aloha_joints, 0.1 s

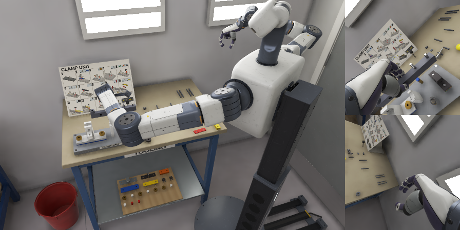R joints 74 94 -57 121 87 -69 20, 451 -400 385, 0 -1 -100, 99 17 0, 36, tips 15 21 124, 24 72 125, 6 72 125, -10 40 66, -22 39 59. L joints 69 52 -77 75 94 -45 -25, 666 295 179, 5 -3 -100, -77 64 -6, 14, tips 16 -32 124, 21 -62 126, 4 -60 126, -12 -59 122, -27 -56 109. Torso joints 835. Base. Camera -261 879 1015, 51 -58 -63, -74 -67 2
[1.206, 0.904, -1.338, 1.308, 1.632, -0.790, -0.432, 0.15, 0.016, -0.032, 0.124, 0.021, -0.062, 0.126, 0.004, -0.060, 0.126, -0.012, -0.059, 0.122, -0.027, -0.056, 0.109, 1.293, 1.632, -0.987, 2.113, 1.527, -1.213, 0.346, 0.37, 0.015, 0.021, 0.124, 0.024, 0.072, 0.125, 0.006, 0.072, 0.125, -0.010, 0.040, 0.066, -0.022, 0.039, 0.059, 0.835, 0.000, 0.000, 0.000]

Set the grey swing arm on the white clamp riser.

[1.201, 0.914, -1.283, 1.181, 1.749, -0.849, -0.637, 0.00, 0.015, -0.061, 0.112, 0.020, -0.042, 0.118, 0.004, -0.052, 0.122, -0.012, -0.056, 0.121, -0.027, -0.056, 0.109, 1.293, 1.639, -0.987, 2.116, 1.532, -1.210, 0.343, 0.37, 0.015, 0.021, 0.124, 0.024, 0.072, 0.125, 0.007, 0.072, 0.125, -0.010, 0.040, 0.066, -0.021, 0.039, 0.059, 0.835, 0.000, 0.000, 0.000]
